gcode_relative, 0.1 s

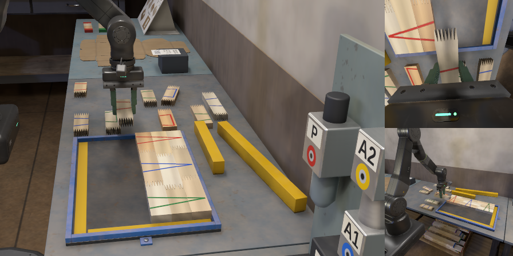R 493 -78 92, 0 0 -100, -100 -1 0, 42. Base. Camera 447 -1389 619, 17 90 -41, 98 -17 2

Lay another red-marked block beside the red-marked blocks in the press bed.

G91 G1 X-2.2 Y-25.7 Z-0.2 A0.0 B0.0 C0.0 S32.2
